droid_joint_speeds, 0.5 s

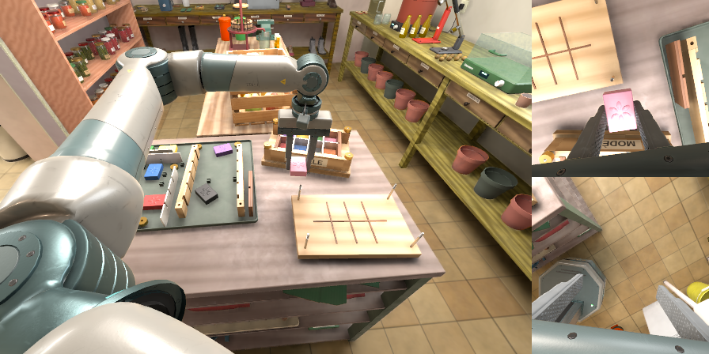R joints 99 73 -87 130 -80 98 -123, 432 -379 1030, 0 0 -100, 0 -100 0, 128. L joints 93 46 -92 104 -88 90 -91, 598 257 966, -1 0 -100, -51 86 1, 46. Torso joints 697. Base. Head 34 45. Camera 122 45 1425, 58 40 -71, 56 -83 0

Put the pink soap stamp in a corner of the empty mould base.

[0.00, 0.00, 0.00, 0.00, 0.00, 0.00, 0.00, 0.00, -0.02, -0.54, 0.02, -0.30, -0.01, 0.00, 0.29, 0.67, 0.002, 0.000, 0.000, 0.000, 0.00, 0.00]
